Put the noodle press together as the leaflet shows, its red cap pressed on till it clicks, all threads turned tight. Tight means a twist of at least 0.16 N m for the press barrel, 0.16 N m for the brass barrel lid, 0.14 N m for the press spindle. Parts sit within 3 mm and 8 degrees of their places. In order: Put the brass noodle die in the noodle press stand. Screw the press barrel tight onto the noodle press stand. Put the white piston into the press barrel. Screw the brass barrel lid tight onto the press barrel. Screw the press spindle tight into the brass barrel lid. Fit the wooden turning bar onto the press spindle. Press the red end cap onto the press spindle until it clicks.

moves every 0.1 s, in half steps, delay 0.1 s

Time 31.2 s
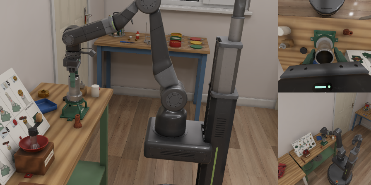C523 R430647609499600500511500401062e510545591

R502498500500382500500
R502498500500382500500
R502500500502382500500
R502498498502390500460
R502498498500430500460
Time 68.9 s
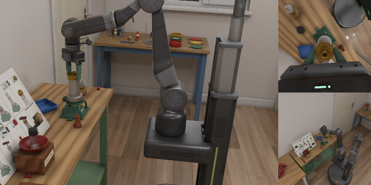C523 R429639609500600500566500425058e513544591

R502498500502618500500
R502498500500618500500
R502498500502618500500
R502498500502618500500
R502498500502618500500
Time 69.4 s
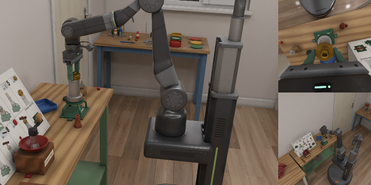C523 R430640609500600500463500407058e513544591

R502498500502620500500
R502498500502620500500
R502498500500618500500
R502498500500618500500
R502500500500618500500
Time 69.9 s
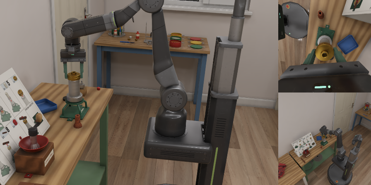C523 R429640609500600500400500492058e513544591

R502500500500618500500
R502500500500618500500
R502500500500618500500
R502500500502610500510
R502500500502570500500
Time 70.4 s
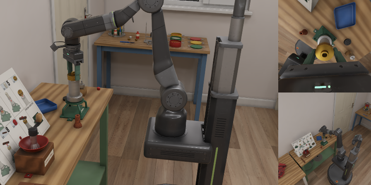C523 R429640609500600500448500586058e512544591

R502498500500526500500
hold
hold
hold
R502500500500492502500
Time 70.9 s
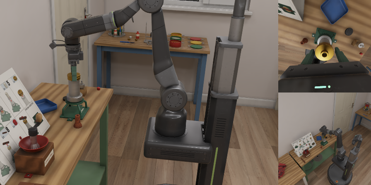C523 R429640609501600500478500597068e512544591

R502500500500450502500
R502498500500406500500
R502498498502386498500
R502498498500382500500
R502500500500382500500
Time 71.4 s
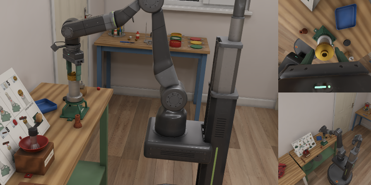C523 R429640609500600501428500569068e513544591

R502500502500382500500
R502498500500382500500
R502498500500382500500
R502498500500382500500
R500500500500382498500
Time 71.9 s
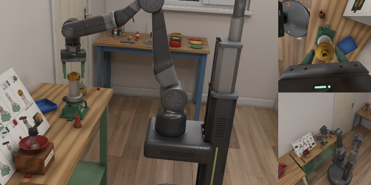C523 R430640609500600500406500466068e513544591

R500500500500382498500
R502498498500380500500
R502498498500380500500
R502498500500382500500
R502500500500382500500
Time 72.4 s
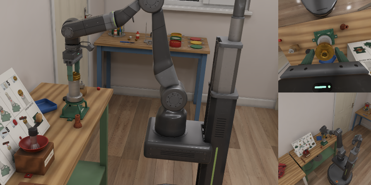C523 R430640609500600500489500401068e513544591

R502498500500382500500
R502498500500382500500
R502498500500382500500
R502500500500382500500
R500500500500390500460
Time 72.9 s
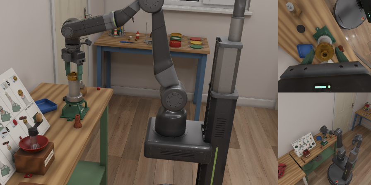C523 R430640609500600500584500446068e513544591

R500500500500430500460
R502498500500474500460
hold
R502498498502502500460
R502498498502502500490
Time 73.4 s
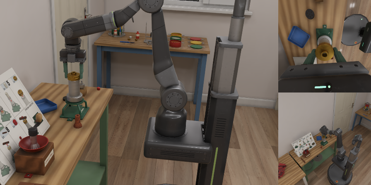C523 R429640609500600500600500496058e512544591

R502498498500500500490
R502498500500500502490
hold
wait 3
R502498498500550502500
R502498498500598502500
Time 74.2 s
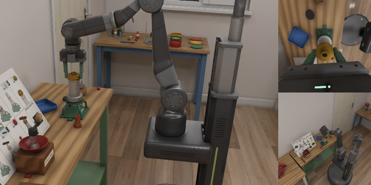C523 R429640609500600501600500496058e513544591

R502498498500616502500
R502498500500618502500
R502498500500620502500
R502498500502618502500
R500498500502618502500
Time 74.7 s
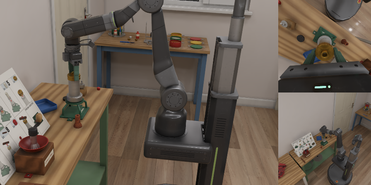C523 R430640609501600500538500408058e512544591

R500498500502618502500
R502498500502618502500
R502500500502618500500
R502500500502618500500
R502500500502620500500
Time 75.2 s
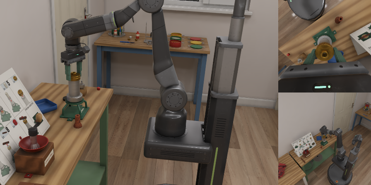C523 R429640609500600500435500424058e513544591

R502500500500620500500
R502500500500618500500
R502500500500618500500
R502500500500618500500
R502500500500618500500
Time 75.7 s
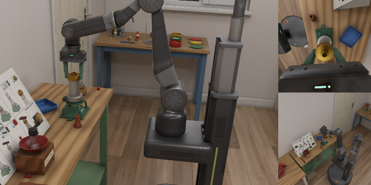C523 R429640609500600500403500525058e512544591

R502500500500618500500
R502500500500618500500
R502500500500612500510
R502500500500570500500
R502498500500524500500
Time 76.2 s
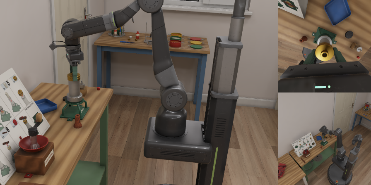C523 R429640609500600500473500596058e512544591

hold
hold
hold
R502500500500492500500
R502500500500452500500
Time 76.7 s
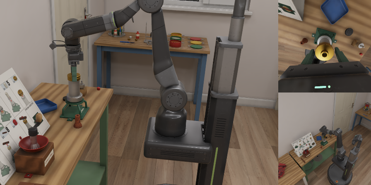C523 R429640609500600500476500597068e512544591

R502500500500408500500
R502498498500388500500
R502498498500384500500
R502498500500384500500
R502498500500384500500
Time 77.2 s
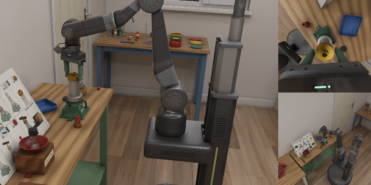C523 R430640609500600500410500543068e512544591

R502498500500384500500
R502500500500384500500
R502500500500384500500
R502498500500384500500
R502498500500384498500
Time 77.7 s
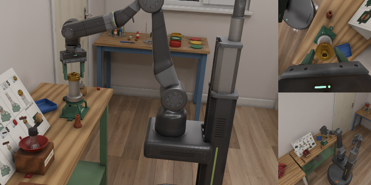C523 R430640609500600500414500449068e513544591

R500500500500382498500
R500500500500382500500
R502498500500384500500
R502498500500384500500
R502498498500384500500
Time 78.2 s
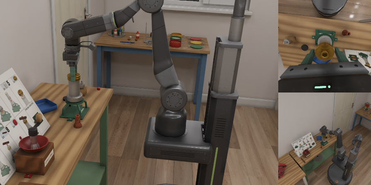C523 R429640609500600500517500401068e512544591

R502498498500384500500
R502498500500384500500
R502500500500384500500
R502500500500384500500
R502498500500382500500
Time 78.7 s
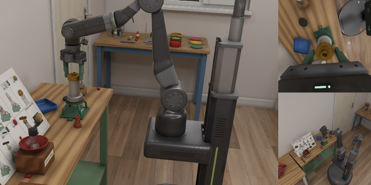C523 R430640609500600500591500459068e513544591

R500498500500390500460
R500500500500432500460
R502500500500476500460
R502498500500496500460
R502498500500508500490
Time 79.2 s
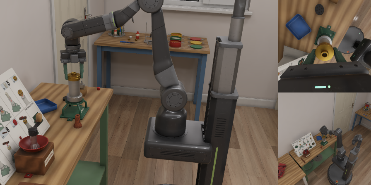C523 R429640609500600500595500532058e512544591

R502498500502550502490
R502498500502594500490
R502498500500614500500
R502500500500618502500
R502500500500620502500
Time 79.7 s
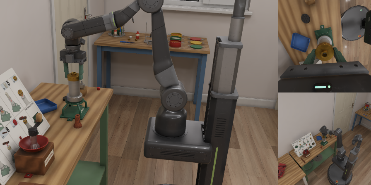C523 R429640609500600501593500465058e512544591

R502500500500620502500
R502500500500618502500
R502500500500618500500
R502500500500618500500
R502500500502618500500
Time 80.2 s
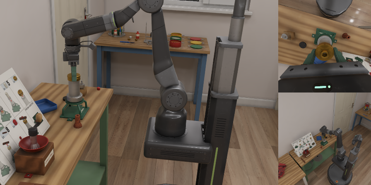C523 R429640609500600500520500402058e512544591

R502500500502618500500
R502500500500618500500
R502500500500618500500
R502500500502620500500
R502500500502620500500
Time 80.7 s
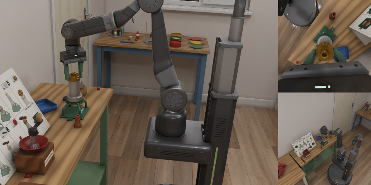C523 R429641609500600500415500447058e512544591

R502500500500618500500
R502500500500618500500
R502500500500618500500
R502500500500618500500
R502500500500610502500
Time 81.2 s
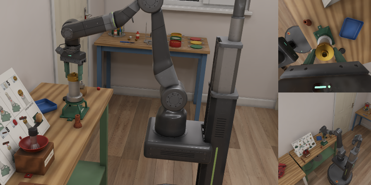C523 R429641609500600500415500552058e512545591

R502500500500570502500
R502500500500528500500
hold
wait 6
R502500500500504500517
hold
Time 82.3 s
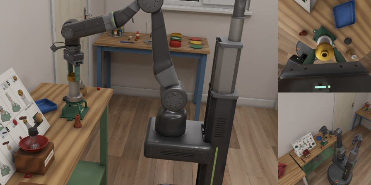C523 R429641609500600500443500582058e512545591

hold
hold
hold
hold
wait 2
R502480500
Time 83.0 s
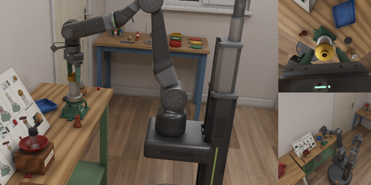C523 R430641609500600500444500583075e512545591

R502458500
R501444506502496502500
R500444516501490504495
R498462538504474513500
R495486558509456522492
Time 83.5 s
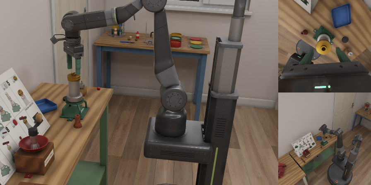C523 R429631610499600501441499581075e516543591

R494500568516442527500
R494504566522434530496
R494512564528432528500
R492518566535430523496
R494530568539424510500
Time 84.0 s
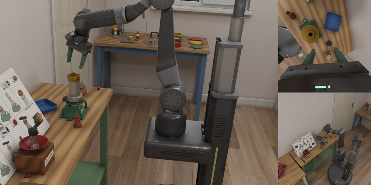C523 R428630627473596509412471538063e525541593

R498540570541418498500
R501546573540414488500
R503546573536414479500
R504544565525420469500
R506540555514426462500
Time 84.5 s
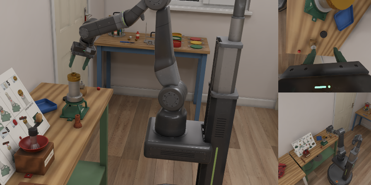C523 R427641647465592516413475457059e518543598

R509538550506430460500
R509536548498432461500
R509542548493436465500
R507548546492444473500
R506546529492466483500
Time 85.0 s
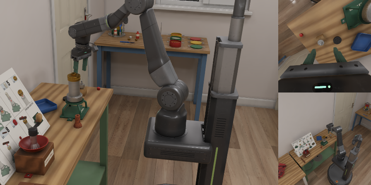C523 R428652661492600504455500411059e500551610

R502536510497486493500
R504520501
hold
hold
hold
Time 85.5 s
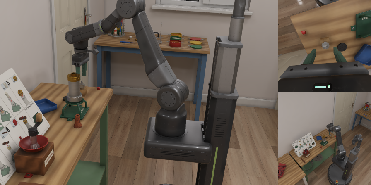C523 R429660665499600500470500405059e493556616

hold
hold
R501498496
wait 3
R503510496
R503526494500500498500
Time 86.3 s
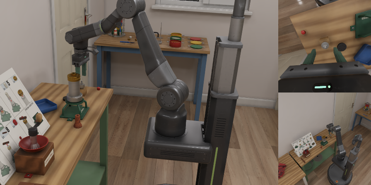C523 R429660665499600500470500405059e493556615

R503540494
R503546496
R503540496
R502530498
R502514498
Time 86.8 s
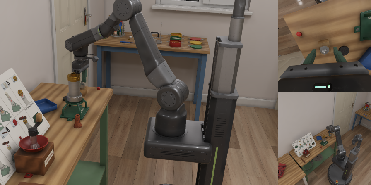C523 R429671664500600500470500405059e489559617

hold
R502498498
hold
R502498498500502500460
R502498498500502500460
R502498498500500500460
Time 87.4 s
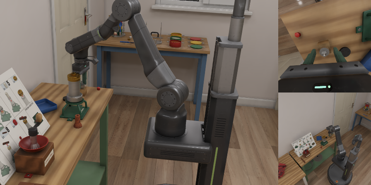C523 R429673664500600500470500405059e488559617

hold
hold
hold
hold
R500498500500500500460
R500498500500500500490
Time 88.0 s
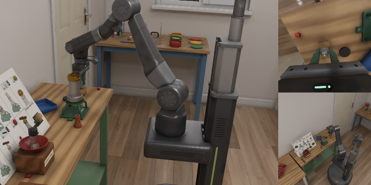C523 R429673664501600500470500405031e488559617

R502498498500500500490
R502496498500500502490
R502478498
R502456498500500500500
R500430498500498500500
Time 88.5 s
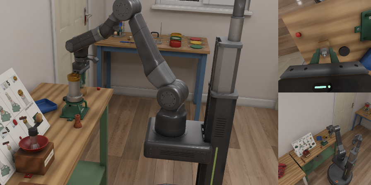C523 R429670664500600500470500405031e489559617

R501414492500490500500
R502414474500464500500
R501424456500438500500
R500436447500416500500
R502442448500406500500
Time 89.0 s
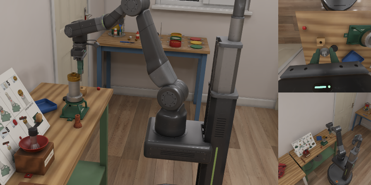C523 R429649658500600500503500400031e498552611

R502444450500402500500
R501444452500400500500
R503444450500400500500
R503444450498400500500
R501444452498400500500
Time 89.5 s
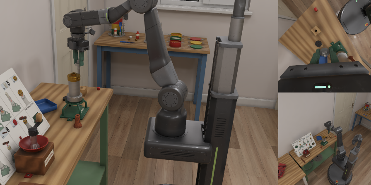C523 R429634644500600500582500443031e506547603

R501446452500402502500
R501444450500402502500
R501444450500400502500
R502450448500400500500
R502456444500400500500
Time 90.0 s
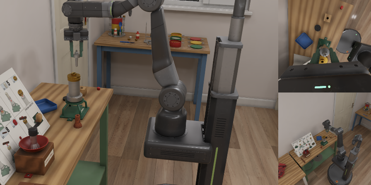C523 R429620631500600500595500532031e513544597

R502466436500400502500
R502478432500404502500
R502494430500418500500
R502506436498438500500
R503518456498464500500
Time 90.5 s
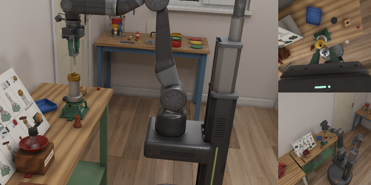C523 R429614613500600500539500592031e518543592

R503526480500484500500
R501518494
hold
R502498500
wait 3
R502500502
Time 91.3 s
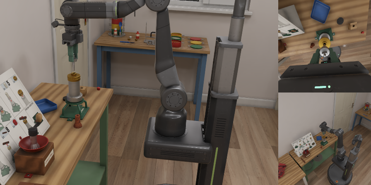C523 R429619609500600499528501596031e519543591

hold
hold
hold
R502508498502500500500
R503518496504500501500
R503528496
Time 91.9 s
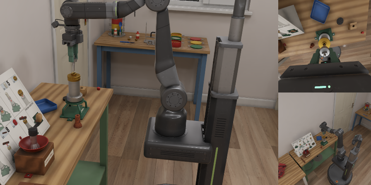C523 R429620609500600500528500596031e518543591

R502534498
R502536500
R502532500500508500500
R502518500500550500500
R502506500500594500500
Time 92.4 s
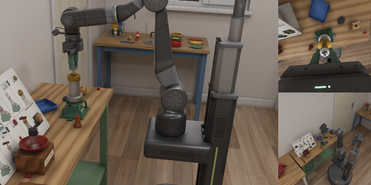C523 R429629609500600501530499595031e517543591

R502502500500614500500
R502502500500618500500
R502502500500620500500
R502502500500620500500
R502502500500620500500
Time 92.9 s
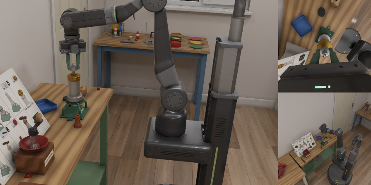C523 R429629609501600501596499527031e516544591

R502502500500618500500
R502502500500618500500
R502502500500620500500
R502502500500620500500
R502502500498620500500
